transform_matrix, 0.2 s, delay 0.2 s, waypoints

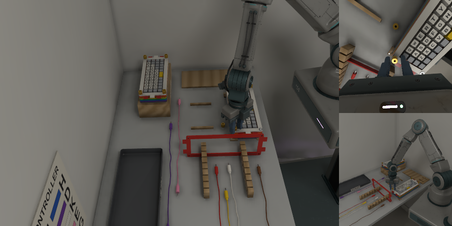R 448 59 55, -1 0 -100, -87 -49 1, 26. Base. Camera 739 930 980, -4 -73 -68, -99 12 -7
matrix: 0.486 -0.874 -0.008 0.448 -0.874 -0.486 -0.003 0.059 -0.001 0.009 -1.000 0.055; gripper: 0.026
base: 0.000 0.000 0.000

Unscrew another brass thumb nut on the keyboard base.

matrix: -0.343 -0.939 -0.007 0.448 -0.939 0.343 -0.006 0.059 0.008 0.005 -1.000 0.056
base: 0.000 0.000 0.001
